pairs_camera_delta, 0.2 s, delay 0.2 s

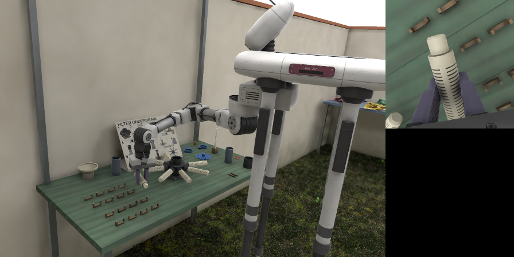R -237 245 1376, -7 96 27, -88 7 -47, 26. Base. Camera 744, 6 -96 -28

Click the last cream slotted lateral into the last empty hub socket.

position x=+51 y=-45 z=+106 rotation rx=-0.7 ry=+11.6 rz=+3.3 grip=-10 | base forward=+0 left=+0 turn_left=+0.0
